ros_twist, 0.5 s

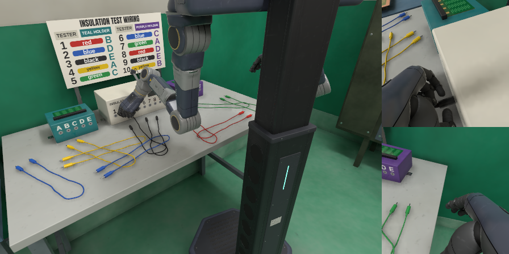R 444 -337 154, -4 40 -91, 100 9 0, 96, tips 15 -12 123, 21 106 124, 4 106 125, -13 107 122, -28 104 102. L 474 385 36, 42 0 -91, 30 -94 14, 12, tips 17 -28 106, 17 -66 108, 6 -44 69, -10 -41 61, -22 -39 55. Base. Camera -575 468 532, 81 -31 -50, -38 -93 -3

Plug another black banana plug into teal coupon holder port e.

right_twist: {linear: {x: 0.000, y: 0.000, z: 0.000}, angular: {x: 0.00, y: 0.00, z: 0.00}}
right_gripper: {position: 0.096}
right_thumb: {thumb_x: 0.000, thumb_y: 0.000, thumb_z: 0.000}
right_index: {index_x: 0.000, index_y: 0.000, index_z: 0.000}
right_middle: {middle_x: 0.000, middle_y: 0.000, middle_z: 0.000}
right_ring: {ring_x: 0.000, ring_y: 0.000, ring_z: 0.000}
right_little: {little_x: 0.000, little_y: 0.000, little_z: 0.000}
left_twist: {linear: {x: -0.055, y: -0.008, z: 0.067}, angular: {x: 0.06, y: 0.01, z: -0.01}}
left_gripper: {position: 0.013}
left_thumb: {thumb_x: 0.000, thumb_y: 0.000, thumb_z: 0.000}
left_index: {index_x: 0.000, index_y: 0.000, index_z: 0.000}
left_middle: {middle_x: 0.000, middle_y: 0.001, middle_z: 0.005}
left_ring: {ring_x: 0.000, ring_y: 0.000, ring_z: 0.005}
left_little: {little_x: -0.001, little_y: 0.000, little_z: 0.006}
cmd_vel: {linear: {x: 0.000, y: 0.000}, angular: {z: 0.000}}
